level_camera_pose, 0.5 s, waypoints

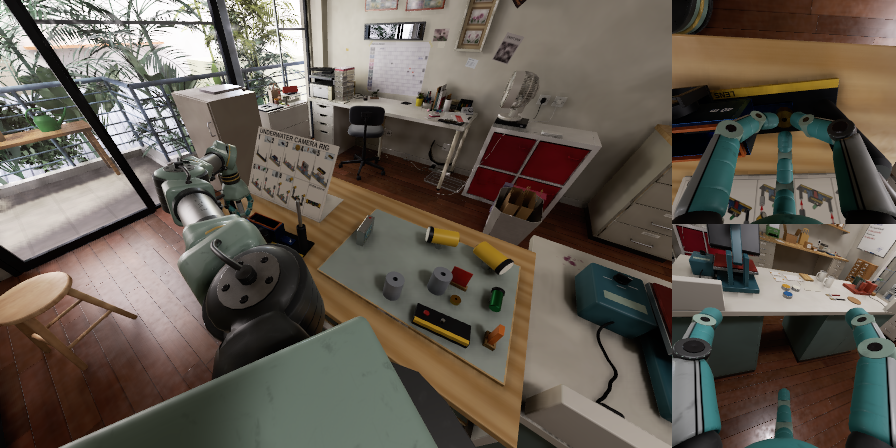R 447 391 -482, 83 29 47, 41 25 -88, 142, tips 0 -82 147, 71 41 147, -71 41 147. L -354 540 665, -1 100 0, -100 0 7, 17, tips 0 17 146, 13 -8 146, -15 -7 146. Base. Head 66 41. Camera 596, 0 66 75, 100 0 0
R612598129583529547541525412142t500500500i500500500m500500500 L412635416499600500400500507017t500500500i500500500m500500500 B500500500 E500500

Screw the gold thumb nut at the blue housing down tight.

R612598129583529547541526412142 L412635416499600500400499497018i501500501m500498501
